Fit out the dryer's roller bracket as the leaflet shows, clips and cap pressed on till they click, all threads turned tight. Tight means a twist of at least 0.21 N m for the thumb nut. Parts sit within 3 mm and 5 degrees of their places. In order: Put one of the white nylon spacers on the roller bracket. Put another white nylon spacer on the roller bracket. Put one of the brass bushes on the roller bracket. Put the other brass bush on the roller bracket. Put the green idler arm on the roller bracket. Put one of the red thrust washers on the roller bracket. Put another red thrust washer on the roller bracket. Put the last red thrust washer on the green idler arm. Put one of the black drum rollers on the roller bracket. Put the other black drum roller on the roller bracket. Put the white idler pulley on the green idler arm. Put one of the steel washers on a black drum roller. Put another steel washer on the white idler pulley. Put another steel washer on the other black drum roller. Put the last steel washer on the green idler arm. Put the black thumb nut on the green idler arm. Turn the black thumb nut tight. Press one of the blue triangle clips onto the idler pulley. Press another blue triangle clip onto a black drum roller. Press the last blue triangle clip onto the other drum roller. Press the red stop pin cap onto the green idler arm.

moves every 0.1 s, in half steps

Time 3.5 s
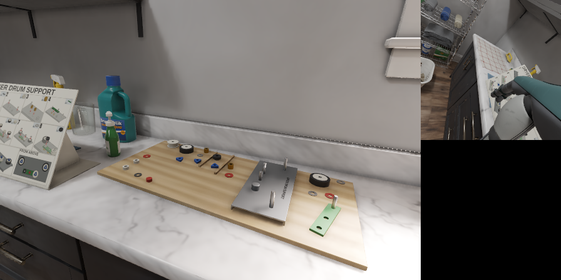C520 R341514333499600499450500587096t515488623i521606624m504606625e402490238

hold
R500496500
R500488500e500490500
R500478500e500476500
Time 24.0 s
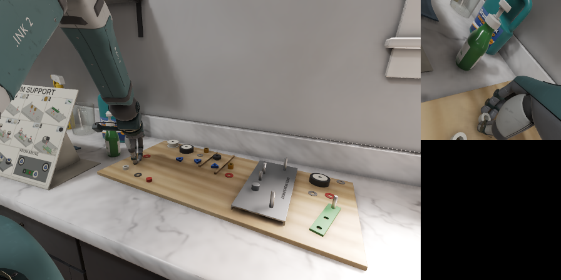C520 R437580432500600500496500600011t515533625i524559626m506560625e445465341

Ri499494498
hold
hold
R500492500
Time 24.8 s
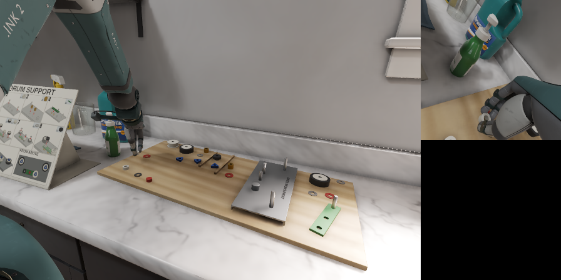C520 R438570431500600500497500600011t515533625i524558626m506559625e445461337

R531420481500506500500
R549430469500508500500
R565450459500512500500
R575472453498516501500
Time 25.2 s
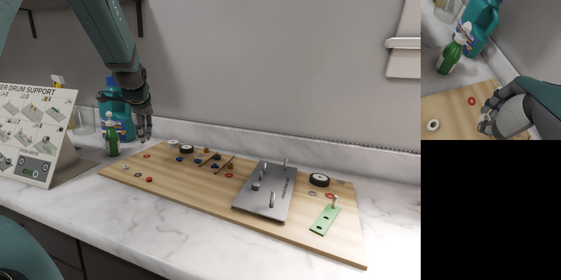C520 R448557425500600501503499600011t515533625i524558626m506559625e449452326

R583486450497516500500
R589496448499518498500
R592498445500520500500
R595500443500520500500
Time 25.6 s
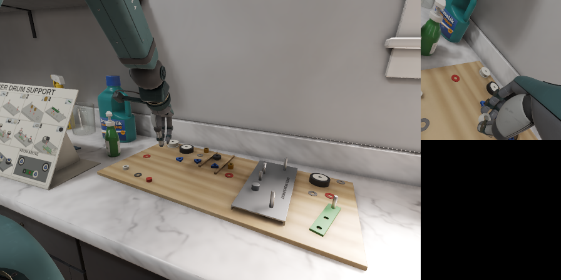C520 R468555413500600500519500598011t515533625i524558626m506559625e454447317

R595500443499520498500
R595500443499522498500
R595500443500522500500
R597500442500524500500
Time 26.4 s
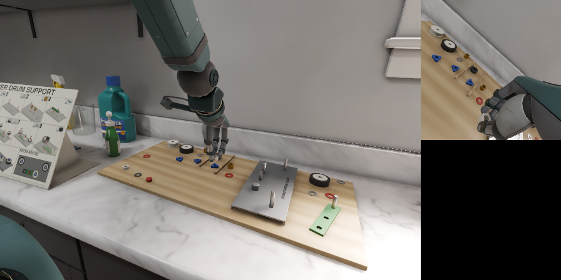C520 R507555388500600500551500586011t515533625i524558626m506559625e463443306

R597500442499524498500
R597500442500524500500
R594500441500524500500
R588500446499522498500
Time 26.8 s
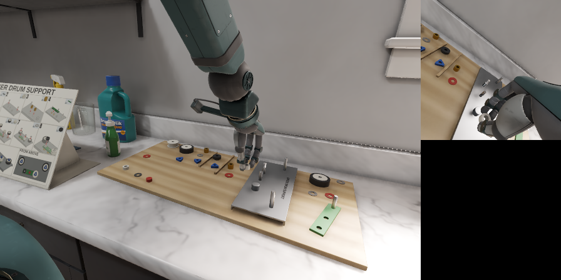C520 R526555376500600500566500576011t515533625i524558626m506559625e468443302

R577502452499518498500
R563508461499514498500
R549514469500512500500
R534528478500508500500
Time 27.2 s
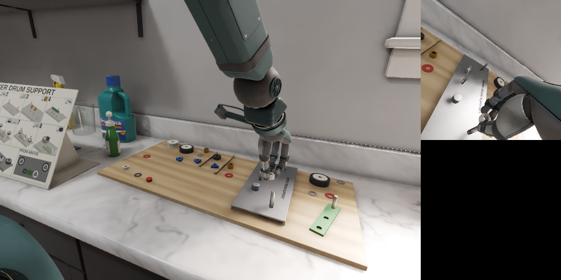C520 R538558369500600500573500568011t515533625i524558626m506559625e473444302

R522538485500504500500
R511534491
R503522498i498494498m501497499
R499510498
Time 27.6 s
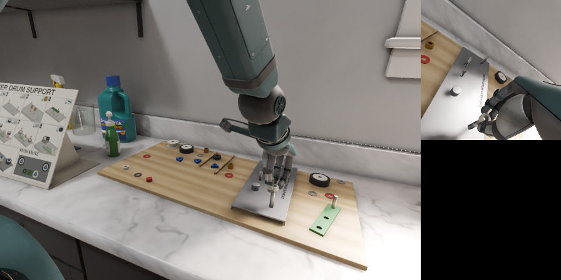C520 R540564368500600500574500567011t515533625i524558626m506559625e477447305

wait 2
R502500499500500500500
hold
R500504500
R500506500
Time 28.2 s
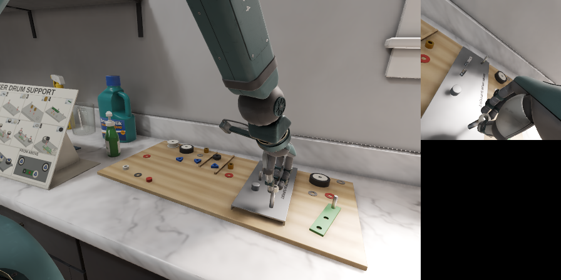C520 R540565367500600500574500567011t515532625i524558626m507559625e477447305

R500508500
R500508500
hold
hold
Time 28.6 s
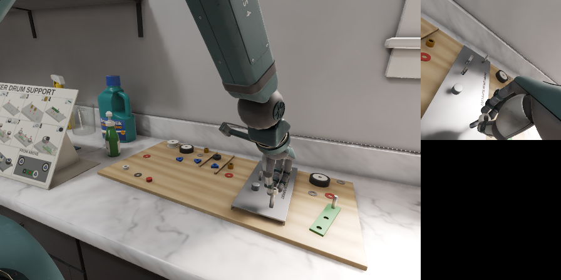C520 R540566368500600500574500567011t515532625i524558626m507559625e478448306

hold
R500512500
R500524500
R500538500
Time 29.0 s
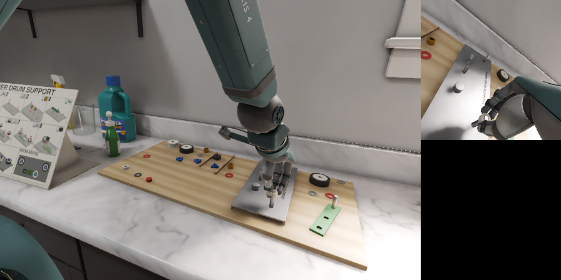C520 R540568368500600500574500567011t515532625i524558626m507559625e479449307

R500546500
R500538500
R500522500
R500510500
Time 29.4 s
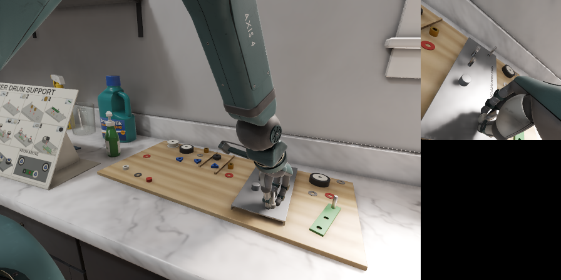C520 R540576368500600500574500567011t515532625i524558626m507559625e483452310

hold
Rt503511497
hold
Rt502508498i499495498m500498499
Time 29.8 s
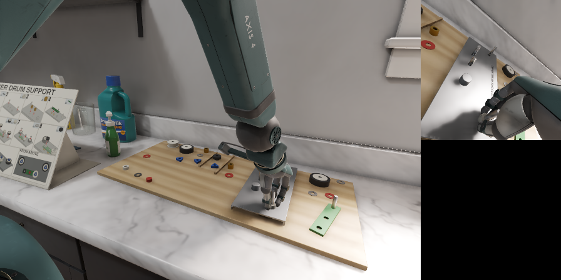C520 R540576368500600500574500567011t515533625i524558626m507559625e483452311

Rt500503500i500498500m500499500
Rt500499500i500501500m500501500
Rt500497500i500503500m500503500
Rt500495500i500505500m500505500
Rt500491499i500510499m500509499
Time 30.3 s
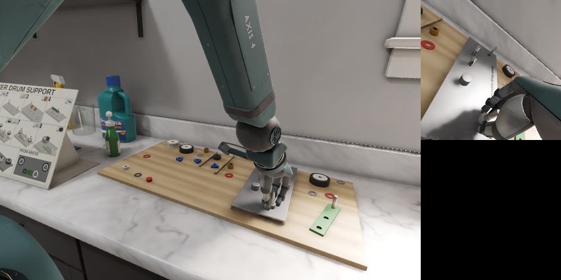C520 R540576368500600500574500567017t515530625i524562626m507563625e483452311

Ri500510499m500506500
Rt500493499i500506499m500503500
R500498500i499500500
R500488500t500501500i500498500
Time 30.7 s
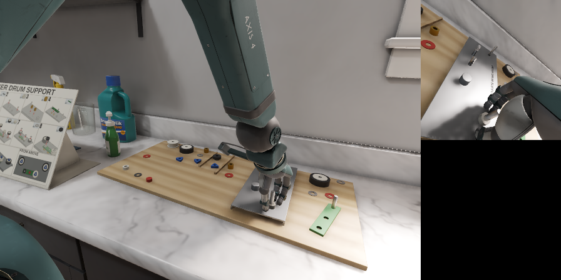C520 R540576368500600500574500567032t515522624i524570625m507568625e483452311

R500476500t501509499i500498500m499497499
R500456500t501519496i500494498m499492497
R500438500t500499500i500501500m500502500
R496434501t499493502
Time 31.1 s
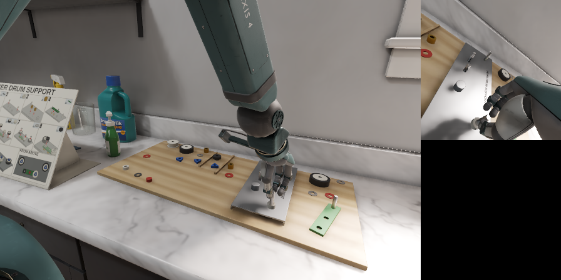C520 R540568368500600500574500567016t516533622i524566624m506564623e479448306

R490442503500498500500
R476458511500494500500
R459472522500490500500
R441486529500486500500
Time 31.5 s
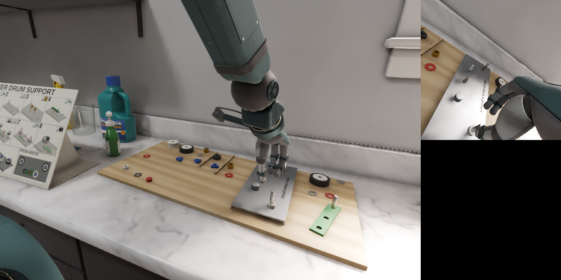C520 R536558369500600500572500570030t515524625i524569625m507570625e472444302

R428496534500482500500
R414500542500478500500
R402500550500476500500
R394500553501474502500
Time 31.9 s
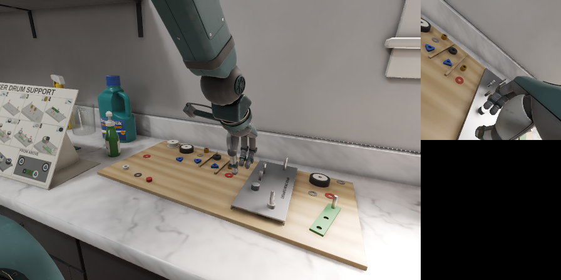C520 R518557378501600500559500581030t515524625i524569625m507570625e466443302

R392500554501474502500
R393500551500474503500
R391500553498474501500
R390500554501472502500
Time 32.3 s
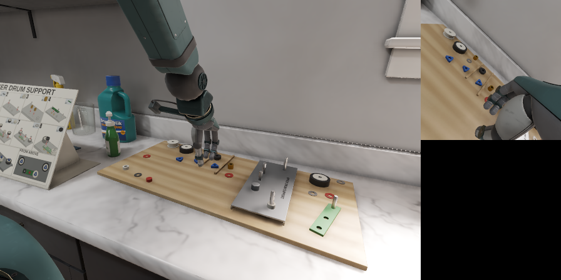C520 R498557388500600500544500590030t515524625i524569625m507570625e460442305

R390500554501472502500
R391500553501474502500
R391500553501474502500
R391502553501474502500
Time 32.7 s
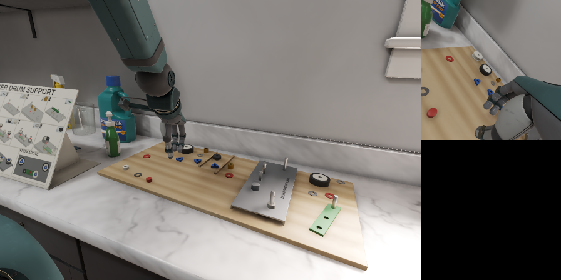C520 R473557400501600500523500597030t515524625i524569625m507570625e455443309

R388502552501476502500
R390500551501476502500
R394500550500478500500
R403504545500480500500
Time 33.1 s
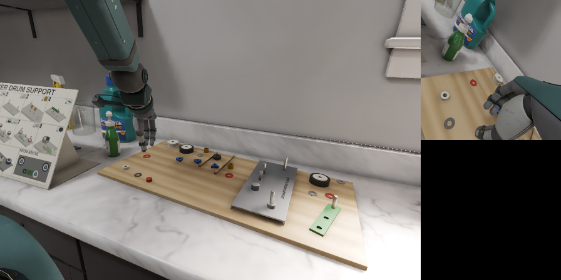C520 R454557409500600500507500600030t515524625i524569625m507570625e449446316

R413510541501482502500
R425528534501486502500
R440548527501490502500
R459562519500492500500
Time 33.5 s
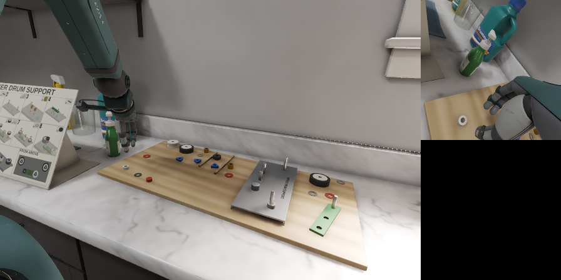C520 R437562418500600500495500600030t515524625i524569625m507570625e445451325

R477564510
R491548502
R496530498
R499514498
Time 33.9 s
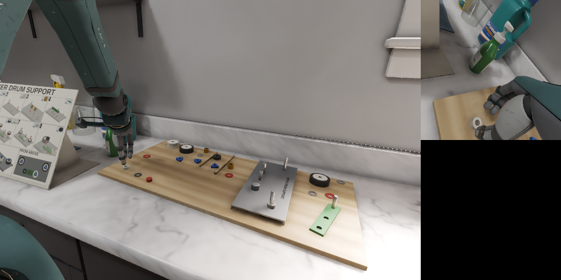C520 R433573420500600500492500600030t515524625i524569625m507570625e443456332

hold
hold
hold
R500512500
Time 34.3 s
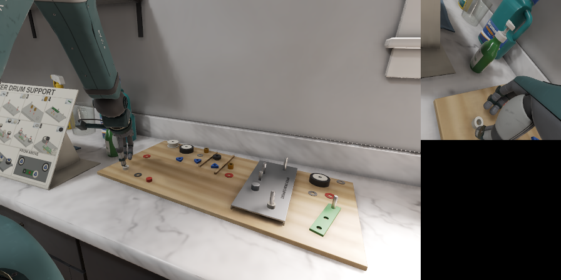C520 R433575419500600500492500600030t515524625i524569625m507570625e443457332

R500524500
R500526500
R500520500
R499512498
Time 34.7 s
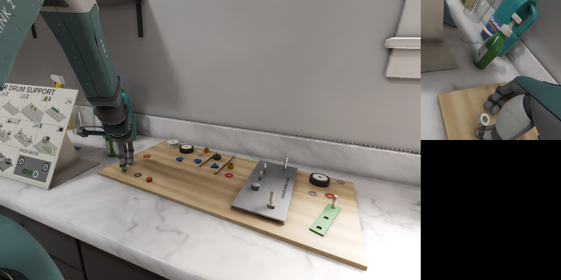C520 R433580419500600500492500600030t515524625i524569625m507570625e443459335

hold
R500500500500500500500
Rt501507500i500496501m500496501
hold
Rt501508500i500495500m500495500
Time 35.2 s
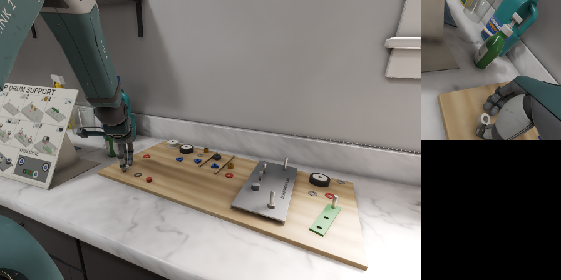C520 R433580419500600500492500600024t515528625i524567626m507567626e443459335

Rt500506499i500493499m500494499
Rt500507499i500493499m500494499
Ri500495500m500495500
Rt500500499i500501500m500495500
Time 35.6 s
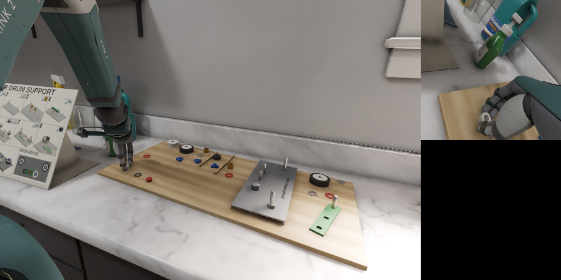C520 R433580419500600500492500600013t515532625i524561626m507561625e443459335

Rt500503499i500499500m500500499
Rt501508498i499497499m500499499
Rt501507498
Rt500505499i499498499
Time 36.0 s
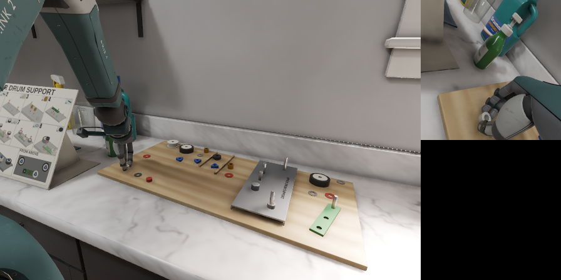C520 R433580420500600500492500600013t515533624i524561626m507561625e443459335

Ri500497499
Rm499497499
Rt500505499
Ri499497499
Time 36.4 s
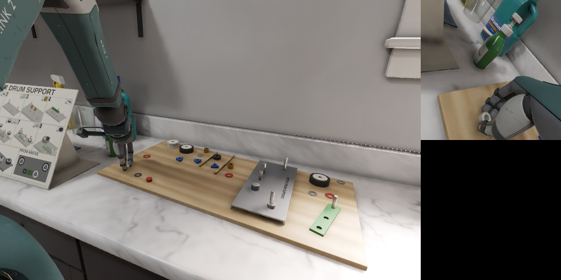C520 R433580419500600500492500600012t515533624i524561625m506561625e443459335

R500494500t500506498m500497499
R500484500i499497499
R502466499
R504444499
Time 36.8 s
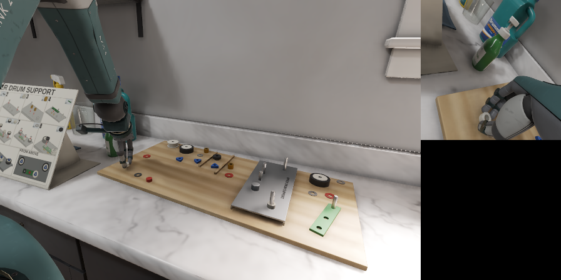C520 R433578420500600500492500600012t515533624i524561625m506560625e443457333

R517428499500504500500
R534420498500508500500t500507498i499496499
R556426499500512500500
R576444499500514500500m500496498
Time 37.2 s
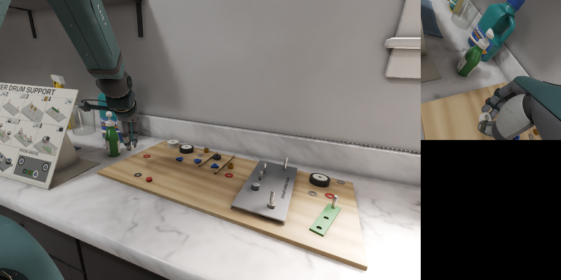C520 R438562419500600500496500600012t515533624i524560625m506560625e446450323

R594466500500518500500
R604484500500520500500
R608496499500522500500
R613500498499522498500
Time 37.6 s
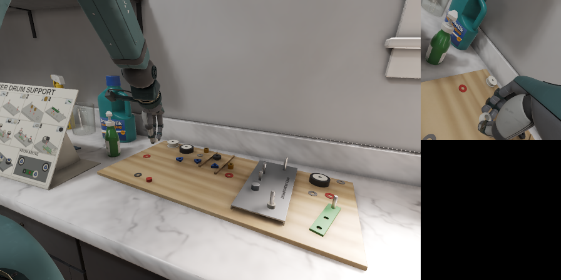C520 R457555419500600500510500599012t515533624i523560625m506560625e452449321

R617500497499522498500
R618500498500522500500
R618500498500522500500
R617500497500520500500
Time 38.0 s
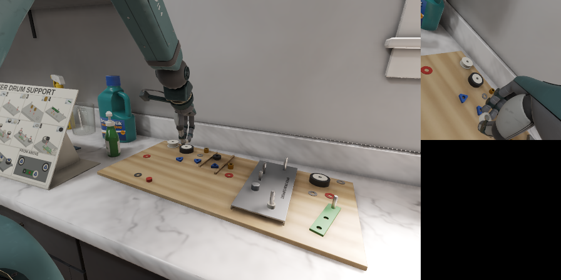C520 R482556419499600500527500596012t515533624i523560625m506560625e460451322

R617500497502520499500
R617500497502520499500
R617500497500520500500
R617500497499518498500
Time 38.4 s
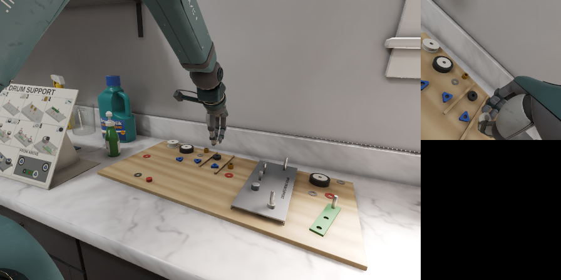C520 R509556419499600500543500590012t515533624i523560625m506560625e469454324

R617500497500518497500
R616500495502518499500
R616500495500518500500
R616500495500516500500
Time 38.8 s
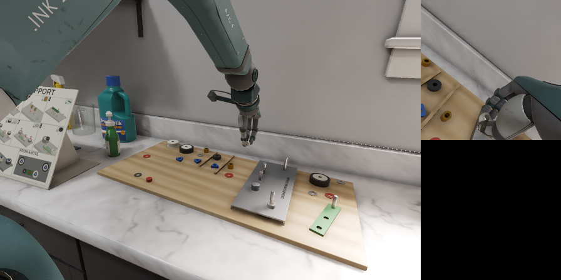C520 R534556419499600500555501584012t515533624i523560625m506560625e479461327

R612500496502514499500
R602500496502512499500
R589502496500510500500
R572508497500508500500
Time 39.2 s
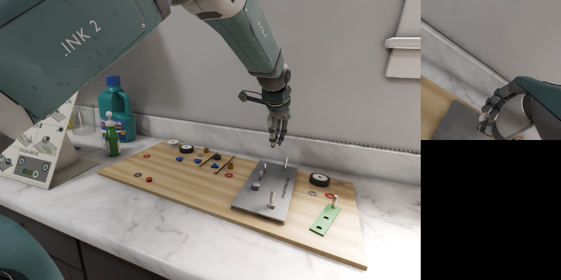C520 R555556418499600499563501578012t515533624i523560625m506560625e489469330

R552520498502506499500
R534534498502504499500
R520538500
R509530498
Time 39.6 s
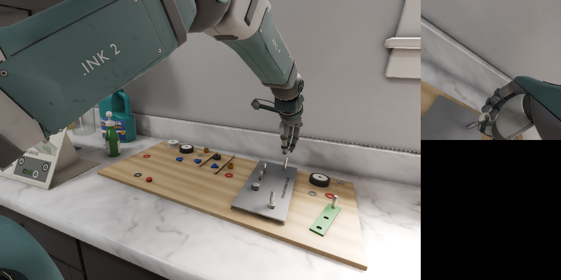C520 R563561418500600500565501576012t515533624i523560625m506560625e494476332

R502516499
hold
R500502500
hold
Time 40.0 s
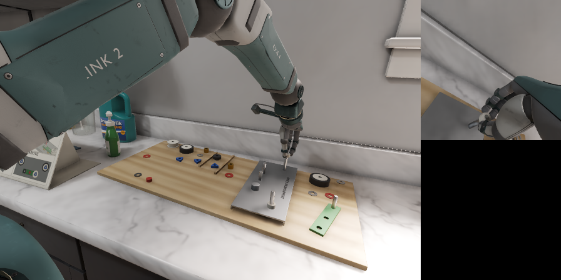C520 R564564418500600500565500576012t515533624i523560625m506560625e495477332

hold
R499502498
R500506500
R500508500
R500508500
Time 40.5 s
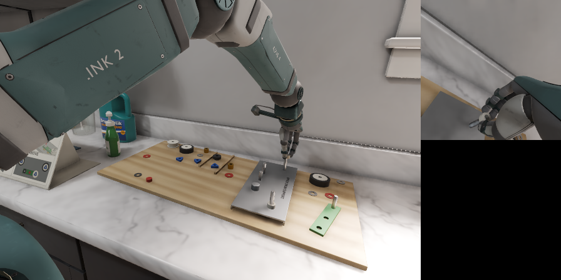C520 R564566418500600500565500576012t515533624i523560625m506560625e495477333

hold
Rt499507499
hold
hold
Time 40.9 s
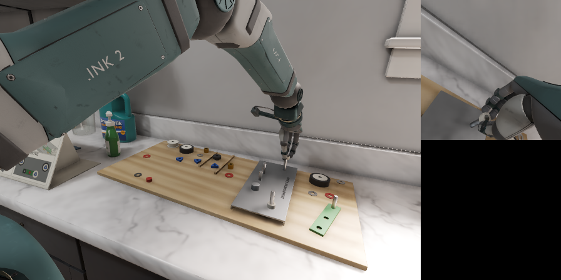C520 R564566418500600500565500576012t514533625i523560625m506560625e495478333

R500512500
R500526500
R500538500
R500544500
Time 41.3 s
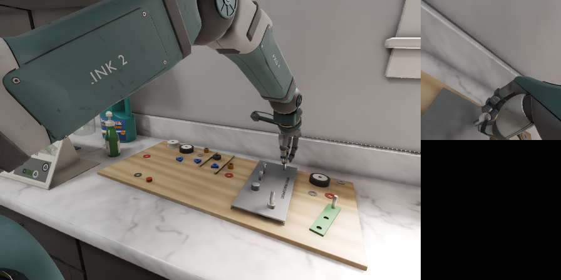C520 R564570418500600500565500576012t514533625i523560625m506560625e496480334

R500536500
R500524500
R499512498
hold
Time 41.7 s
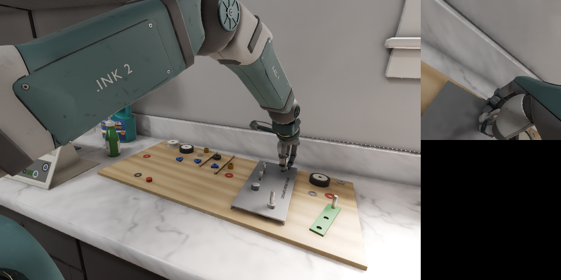C520 R564576418500600500565500576012t514533625i523560625m506560625e497482335

hold
hold
Rt500504499i500498499m500498499
Rt500501500i500500501m500499500
Rt500498500i500502500m500502500
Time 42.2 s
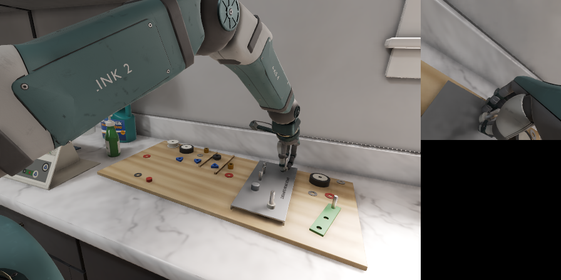C520 R564576418500600500565500576012t514533625i524561626m506561625e497482335

Rt500495500i500504500m500504500
Rt500491500i500508500m500508500
Rt501491500i500507500
Rt501492500i500503500m500503500
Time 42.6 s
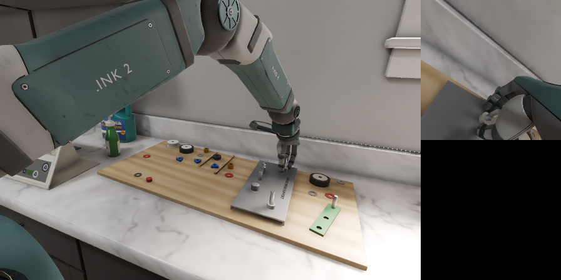C520 R564577418500600500565500576028t514525625i524568626m506569625e497482335

hold
R502494499
R502482499t501499499
R500460500t500502500
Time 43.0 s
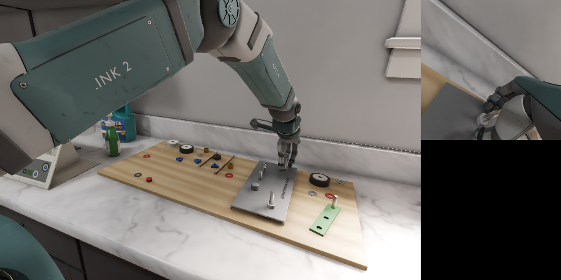C520 R564574418500600500565500576031t515522624i524568626m506568625e496482334

R500438500t500503500
R496430501t500501500i500502500m500501500
R487434503500498500500
R469450506500496500500
